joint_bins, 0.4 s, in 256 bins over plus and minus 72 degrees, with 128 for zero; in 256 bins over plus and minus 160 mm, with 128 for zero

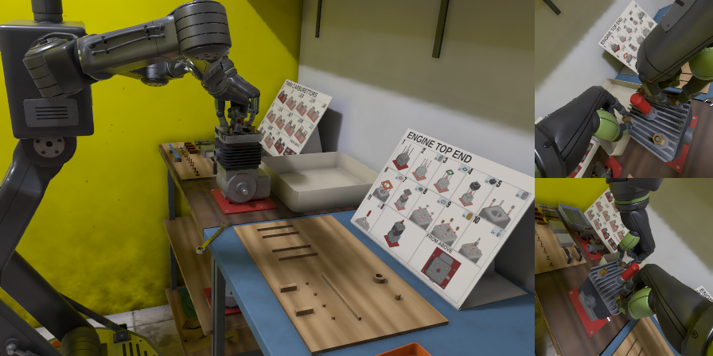R joints 111 36 -115 122 56 -46 73, 452 -33 241, 6 10 -99, 85 52 11, 0, tips 15 36 124, 16 59 126, 6 44 67, -10 40 59, -21 40 53. L joints 70 32 -63 103 59 -71 30, 523 38 236, 2 -8 -100, -80 59 -6, 0, tips 16 -36 124, 17 -59 126, 7 -44 69, -10 -40 60, -21 -40 54. Torso joints 467. Base. Camera 102 -1226 559, 34 87 -35, 94 -35 4

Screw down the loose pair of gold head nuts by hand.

127 99 135 121 139 66 202 0 128 128 128 128 128 128 128 128 127 128 128 128 128 129 127 131 120 133 93 184 122 29 0 128 128 128 128 128 128 128 128 126 128 127 127 127 127 126 128 128 128 128
